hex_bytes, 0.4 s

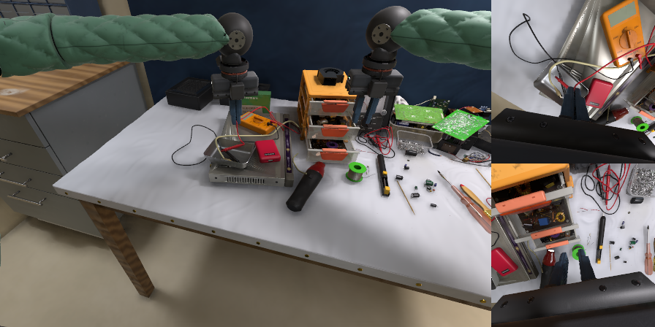R 307 325 581, 2 100 0, 100 -2 -9, 20. L -27 339 600, 0 100 -1, 98 0 20, 1. Camera 1232, 0 64 77, 100 0 0

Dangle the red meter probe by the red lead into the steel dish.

800800800800800800D0F7DF8329ED800800800B58
